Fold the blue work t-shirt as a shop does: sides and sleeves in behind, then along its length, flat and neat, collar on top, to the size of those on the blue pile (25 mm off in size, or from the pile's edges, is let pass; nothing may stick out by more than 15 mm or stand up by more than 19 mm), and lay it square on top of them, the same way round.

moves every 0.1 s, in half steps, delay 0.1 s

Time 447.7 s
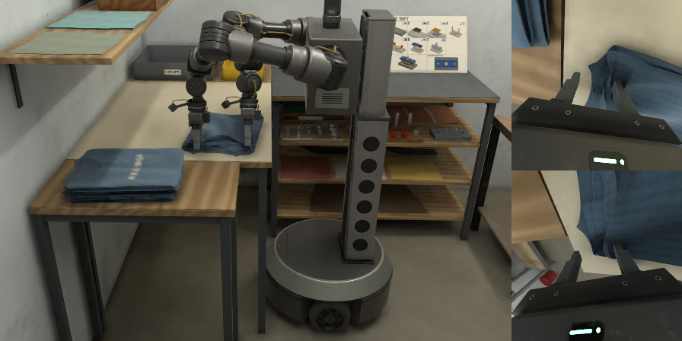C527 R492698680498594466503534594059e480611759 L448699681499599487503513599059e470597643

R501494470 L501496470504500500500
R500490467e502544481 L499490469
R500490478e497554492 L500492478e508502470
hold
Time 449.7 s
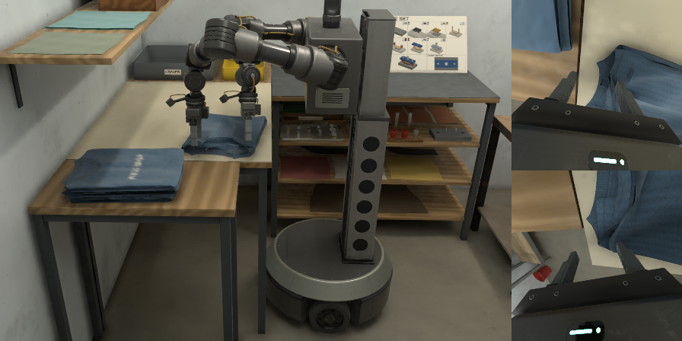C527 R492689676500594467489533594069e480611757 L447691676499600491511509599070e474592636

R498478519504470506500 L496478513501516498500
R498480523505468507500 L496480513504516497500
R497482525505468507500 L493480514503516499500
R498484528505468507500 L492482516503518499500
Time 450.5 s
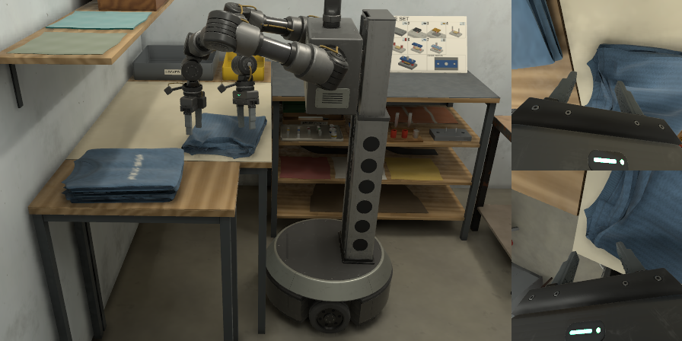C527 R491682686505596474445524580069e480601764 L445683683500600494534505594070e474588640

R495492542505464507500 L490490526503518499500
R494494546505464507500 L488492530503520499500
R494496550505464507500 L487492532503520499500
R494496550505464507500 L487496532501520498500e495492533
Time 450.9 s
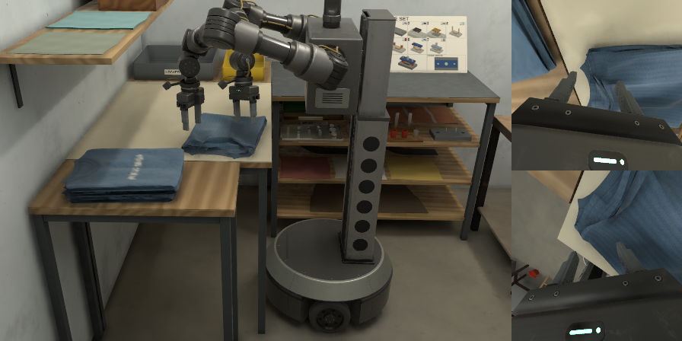C527 R490681695505598479426518565069e479597769 L443682688500600496547503588070e474587644

R493498552505464509500 L486496533504518497500
R492498554505464509500 L487498536504518497500
R493500556505464507500 L487498536503518499500
R492500558505464507500 L484500537503520499500
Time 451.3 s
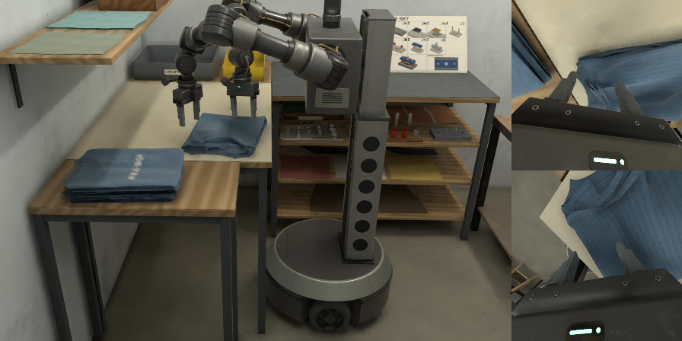C527 R489680705504599483411511544069e479593777 L440681695502600498558501582070e472586651

R492502558505464507500 L484500537503518499500
R489502559505464507500 L486502538504518497500
R489504559505464507500e503482535 L484500537503518499500
R492504558505466507500e505480536 L484502537503518499500
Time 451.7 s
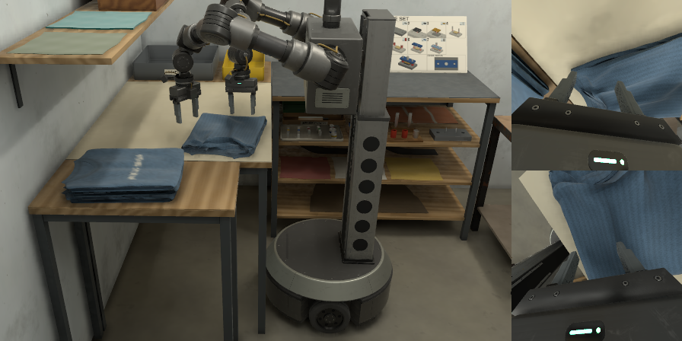C527 R487681717503599488402505520069e479590784 L437681703503600500568498573070e471587659

R491502560505466507500 L484502537503518499500
R491502560505468507500 L486502538503518499500
R490502557505468507500 L484502537503516499500
R491504556505470507500 L485502535503516499500
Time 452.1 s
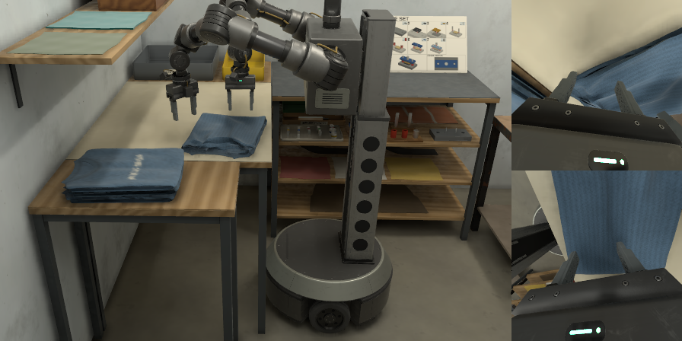C527 R485681729500600492400500497069e479587792 L434681710503600501577497564070e470589666

R492502554504470506500 L485502535503516499500
R492502554504472506500 L488500534503516499500
R491502551505472504500 L487500532503514499500
R493502548505474504500 L487500532503512499500
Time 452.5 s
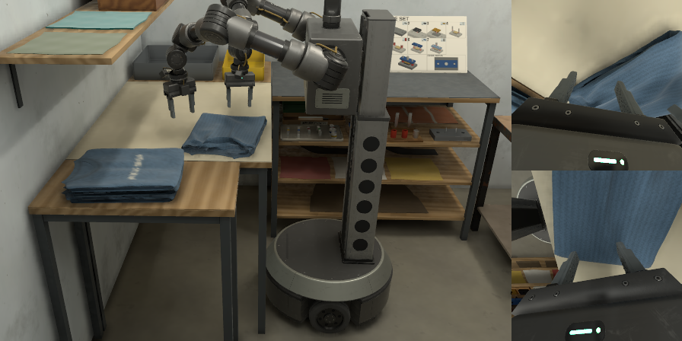C527 R483682740497600494403496476069e480586800 L431682717505600502583495555070e470590674

R492502545505476504500 L488502530503512499500
R493500543504478506500 L489502528501512498500
R494500541502478505500 L490500526500512500500
R497500530503484504500 L492500521502508501500
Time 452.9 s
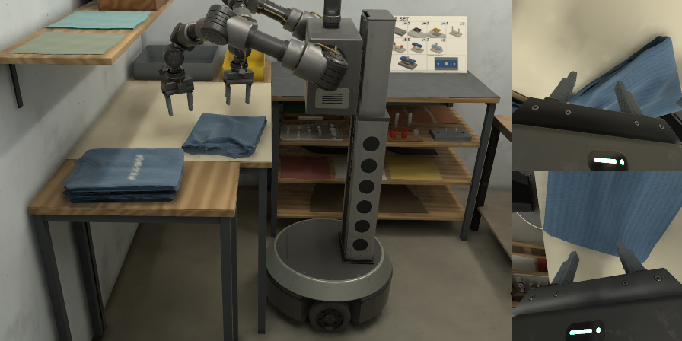C527 R482682749494600496409493460069e481585808 L428682723506600503587493548070e470592681

R498500514502492501500 L497500510502504501500
hold
hold
hold
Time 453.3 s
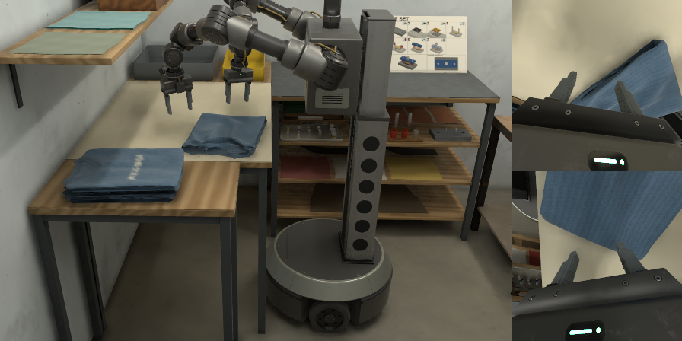C527 R481682752494600496411493455069e481585809 L428682725506600503589493545070e471592682

hold
hold
R500500500
R499500502
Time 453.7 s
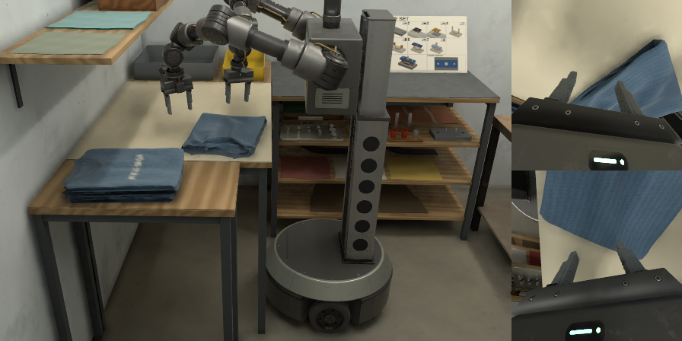C527 R481682752494600496411493455069e481585809 L428682725506600503589493545070e471592682

R501500503
hold
hold
hold
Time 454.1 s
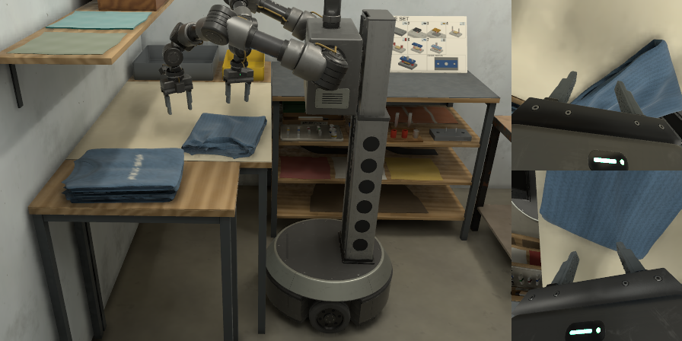C527 R481682752494600496411493455069e481585809 L428682725506600503589493545070e471592682

hold
B500500503
B499500509
B499500516
B499500523
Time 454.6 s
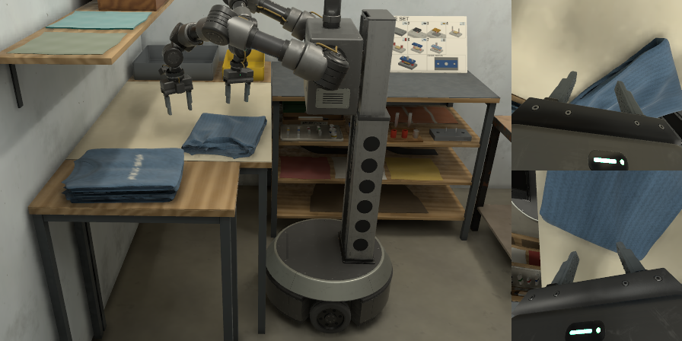C527 R481682750494600496412493453069e480585807 L428682722506600503588493547070e472592680

L500498496 B499500529
R499500497 B498500534
B497500540
B497500546
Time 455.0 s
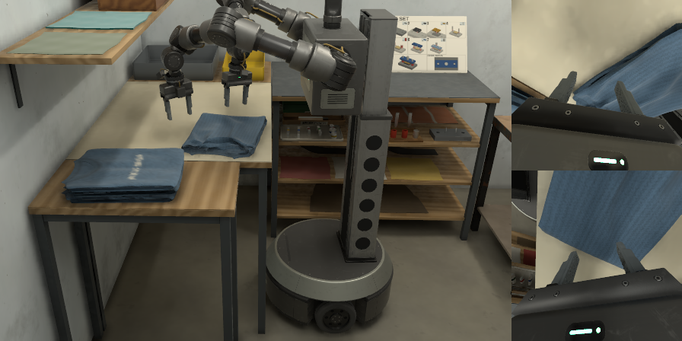C527 R480682740494600496417493445069e474585797 L430682707505600504583493556070e478592669

B497500552
L501500498 B497500558
B496500562
R501500498 L501500498 B496500566
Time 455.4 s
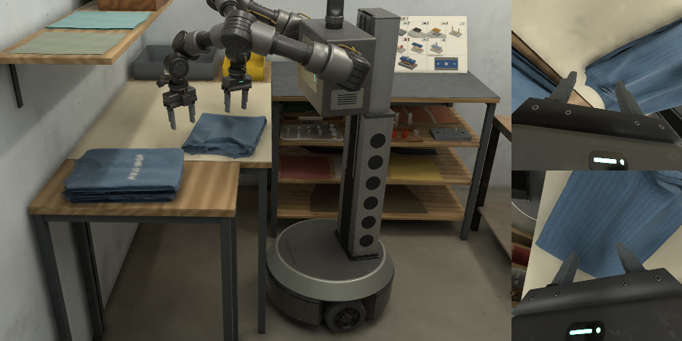C527 R481682724495600495427493432069e465585778 L437682682505600505573493569070e491592653

B496500569
B496500575
L501500498 B495500578
B495500580
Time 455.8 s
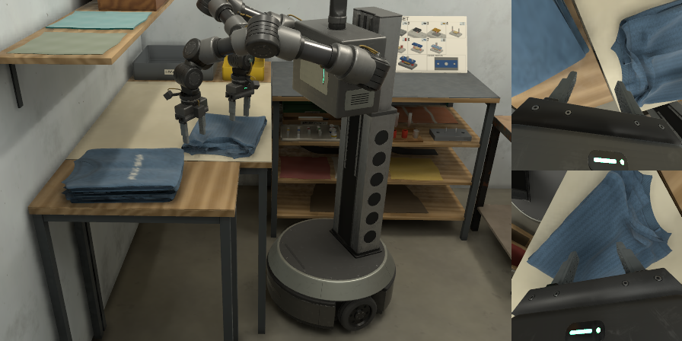C527 R486682703496600494443493418069e459585753 L452682653504600506556493582070e510592636

B495500583
B495500586
B495500588
B495500589
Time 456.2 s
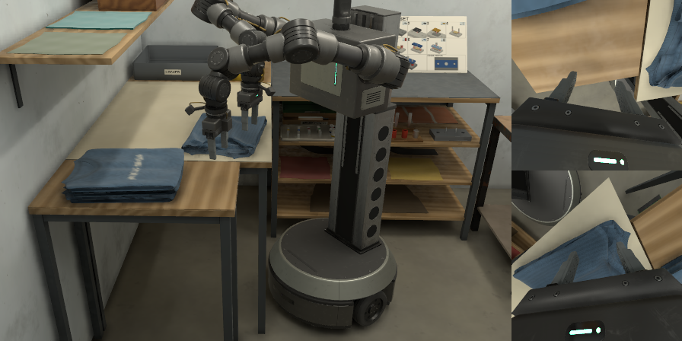C527 R498682681498600493465493407069e459585723 L477682624502600506535493594070e537592622

B495500589
B494500588
B494500589
R502498501 B495500588
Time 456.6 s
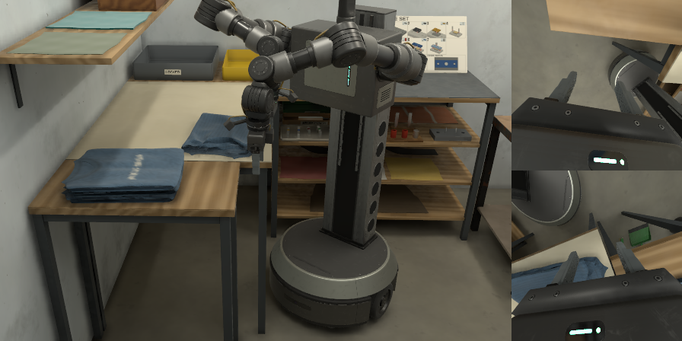C527 R515682662500600493490493401069e467585692 L509682602500600507509493599070e568592615

B495500587
B495500585
B495500583
B495500580
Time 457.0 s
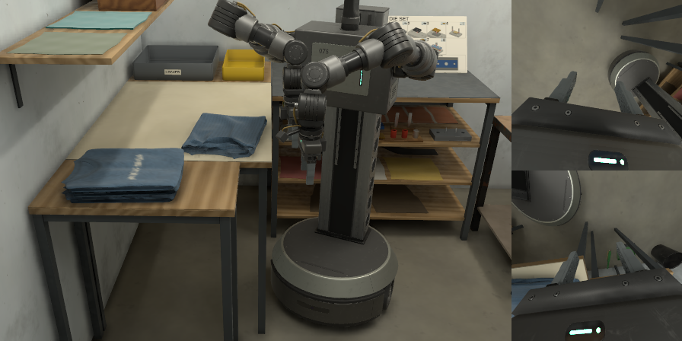C527 R536682648501600493515493401069e481585666 L545682588499600507485493599070e599592616

B495500577
B495500572
B496500569
B496500565
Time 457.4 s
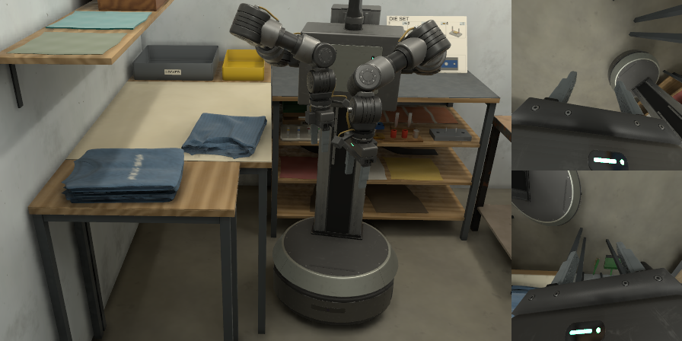C527 R556682640503600493536493407069e499585646 L578682584497600506464493593070e625592623

L499500502 B496500559
B496500555
R497500501 B497500549
B497500543
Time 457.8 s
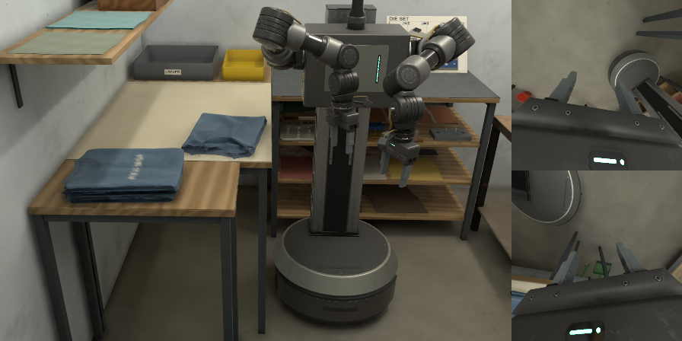C527 R572682638504600494550493414069e515585634 L603682586496600506449493586070e643592631

L498500499 B498500537
B498500531
B498500525
B499500518
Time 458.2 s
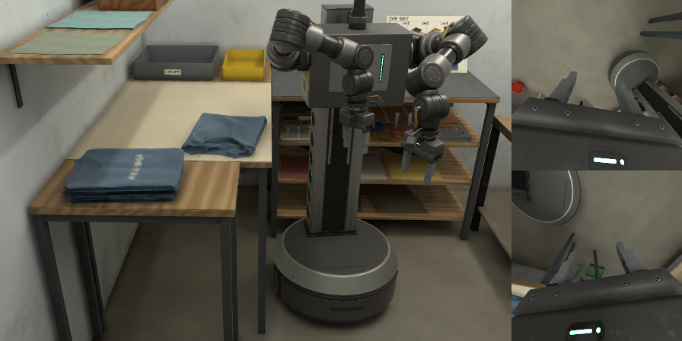C527 R581682637504600494558493419069e525585629 L617682589496600505441493581070e652592638

L497498501 B499500512
R497500501 L496500498 B500500505
B506500498
B520500491
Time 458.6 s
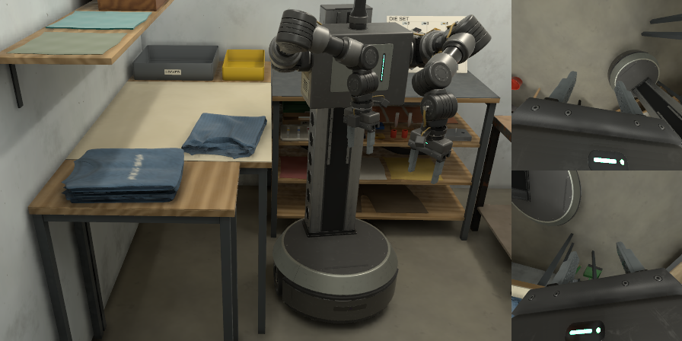C527 R583682637505600494560493420069e527585627 L620682589496600505440493579070e654592639

B535500484
B547499477
B555498473
R497500496 L496500498 B557498473
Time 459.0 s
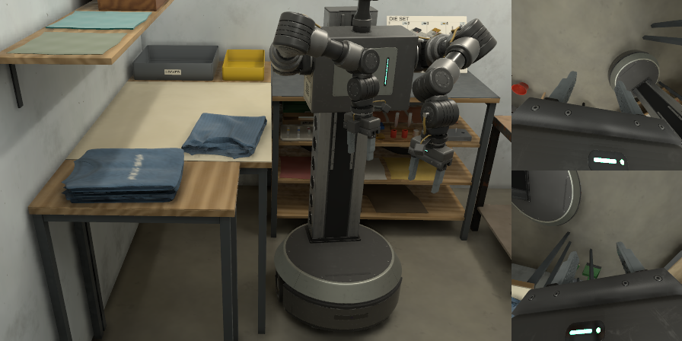C527 R580682619504600494556493417069e523585612 L613682569496600505444493583070e650592617

B552499477
B543499482
L503498504500500500500 B529499488
B513500494
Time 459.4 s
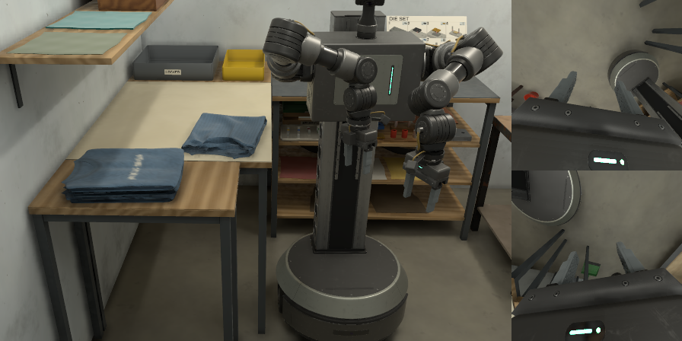C527 R574683601504600494551493414069e517585598 L605683549496600506449493586070e645592596

B503500500
B501500502
B502500501
R502502496 B503500500
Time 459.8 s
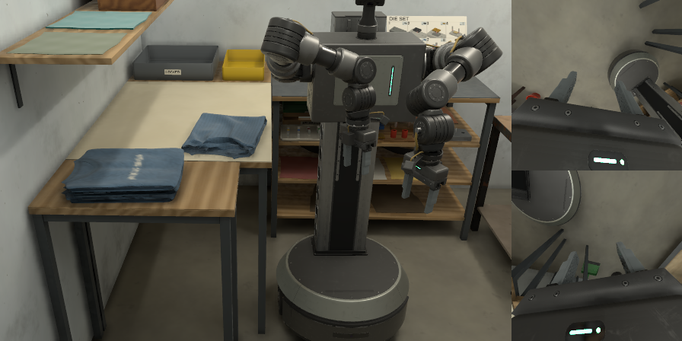C527 R574682601504600494551492414069e517585597 L605682550496600506449493586070e644592594

B504500499
B505500498
B506500497
L501498503 B507500497
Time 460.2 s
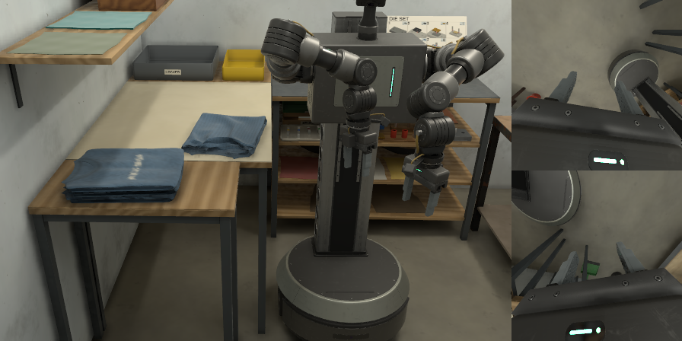C527 R573682599504600494550493414069e517585595 L604682547496600506449493586070e644593592

B507500497
B508500496
B509500496
B510500495
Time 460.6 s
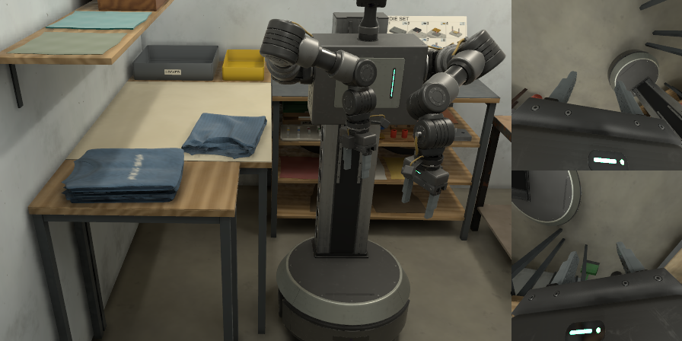C527 R573682596504600494549493413069e516585593 L602682544496600506450493586070e643592588

B510500495
B510500495
B510500496
B511500496
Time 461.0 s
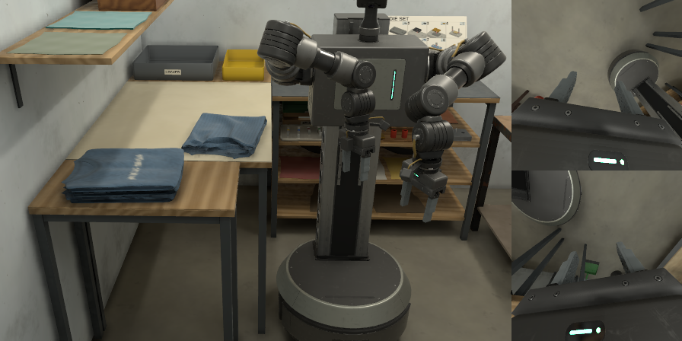C527 R571682591504600494548493413069e514585590 L600682539497600506451493587070e641592583

B511500495
B511500495
B511500495
B512500495
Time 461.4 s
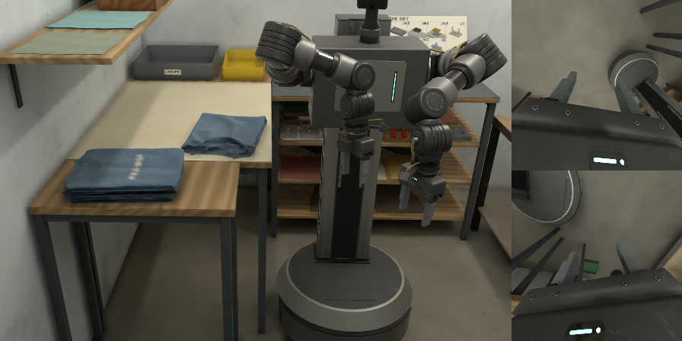C527 R570682587504600494547493412069e513585586 L598682534497600506453493588070e640592578

B511500495
B511500495
B510500496
B510500496
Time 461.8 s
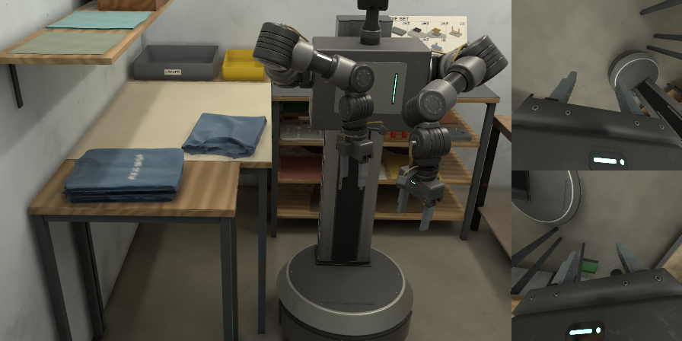C527 R568682583504600494546493411069e511585582 L596682530497600506454493588070e638592573

B509500496
B509500496
B508500497
B508500497
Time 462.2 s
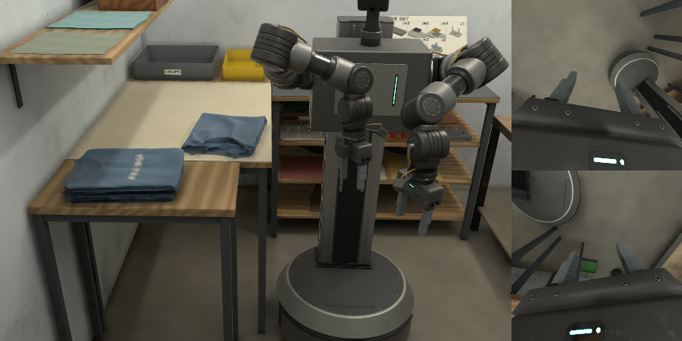C527 R567682579504600494545493411069e510585580 L594682526497600506455493589070e637592568

B507500497
B506500497
B505500498
B504500498
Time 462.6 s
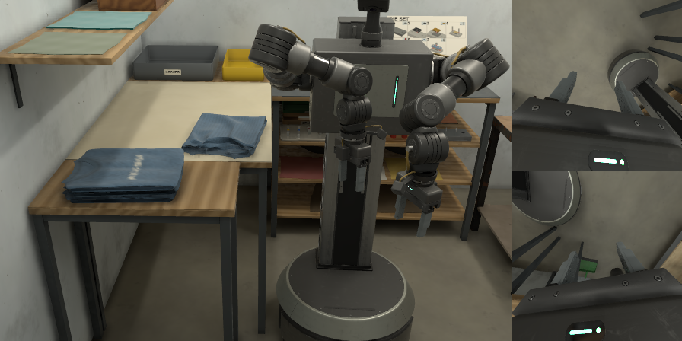C527 R566682577504600494544493410069e509585578 L592682523497600506456493589070e636592565

B503500499
hold
B501500500
hold
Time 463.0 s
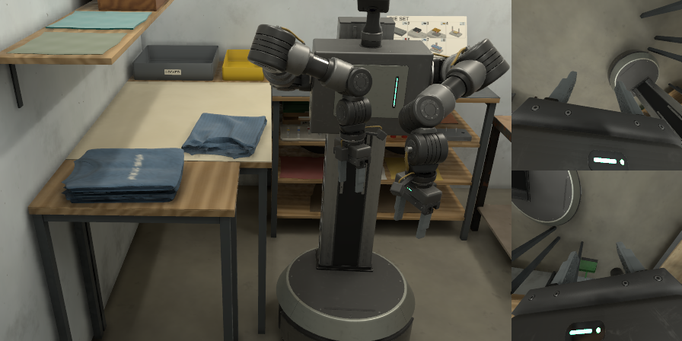C527 R565682576503600494544493410069e508585577 L592682522497600506456493589070e635592565

hold
hold
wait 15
B500500501
B500500505
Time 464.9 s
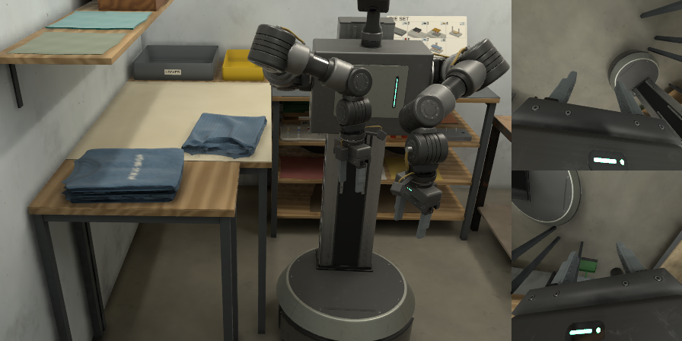C527 R565682576503600494544493410069e508585577 L592682522497600506456493589070e635592565

B500500508
B500500508
hold
hold
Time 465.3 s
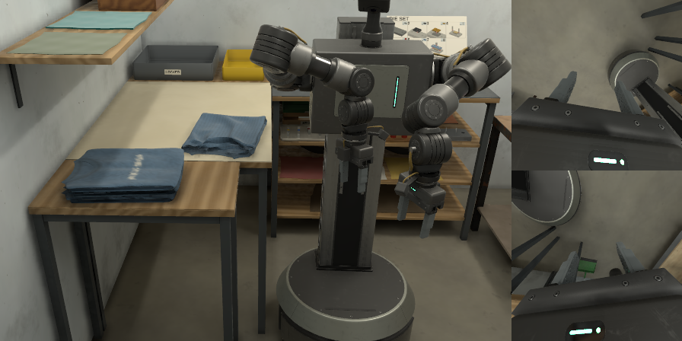C527 R567682576504600494545493411069e510585575 L595682522497600506454493589070e637592565

hold
hold
hold
hold
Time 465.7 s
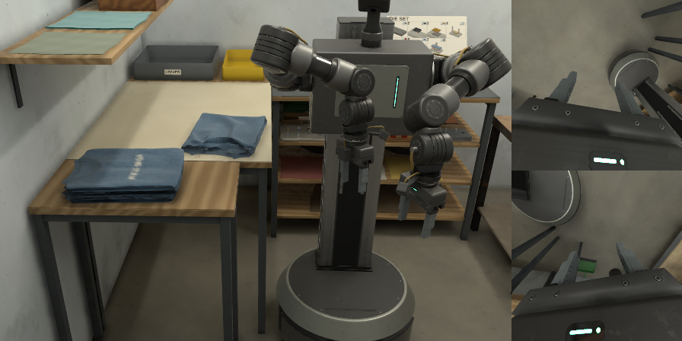C527 R567682576504600494545493411069e510585575 L595682522497600506454493589070e637592565

hold
hold
hold
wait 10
B492500500
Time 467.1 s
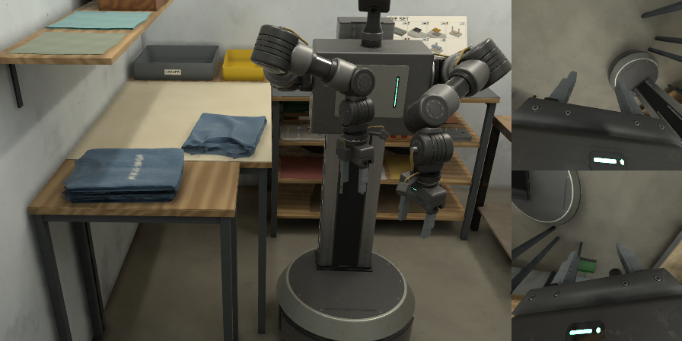C527 R567682576504600494545493411069e510585575 L595682522497600506454493589070e637592565

B477500500
B461500500
B452500501
B451500501
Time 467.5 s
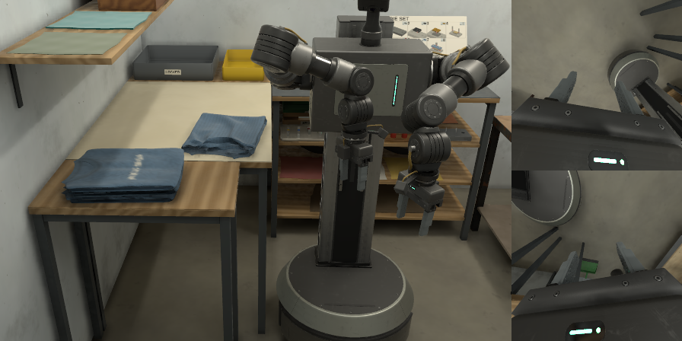C527 R568683586504600495545493411069e511585589 L595683532497600507454492589070e638592579

B459500501
B474500500
B491500503
B500500512
